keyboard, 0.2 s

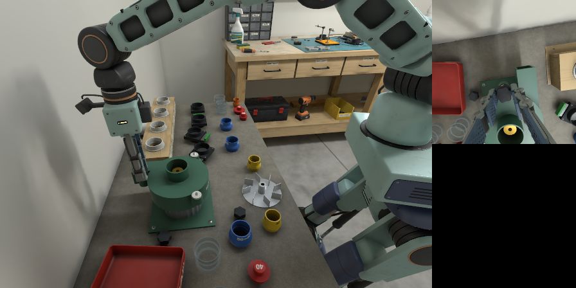R -191 360 419, 1 100 -1, -23 1 97, 29. Base. Camera 505, -1 57 82, 100 2 0

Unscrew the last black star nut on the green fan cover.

> q23 x29
